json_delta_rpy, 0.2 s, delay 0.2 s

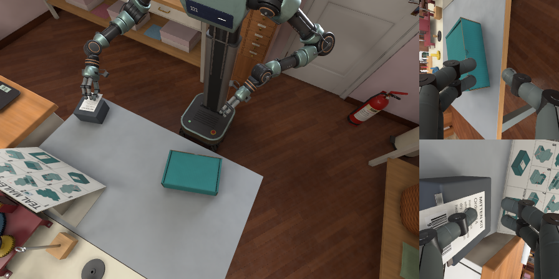R 605 -400 118, 79 36 -50, 46 21 87, 28, tips 0 -23 145, 12 22 146, -12 22 146. L 396 236 168, 73 -34 -60, -63 0 -77, 30, tips 0 24 145, 12 -23 147, -12 -23 147. Base. Camera 907 355 914, -42 -14 -90, -45 89 7

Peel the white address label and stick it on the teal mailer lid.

{"right": {"grip": 0.23}, "left": {"rotation": {"roll": 0.1, "pitch": -0.1, "yaw": 0.0}}, "base": {"forward": -16.0, "left": 2.5, "turn_left": -2.1}}
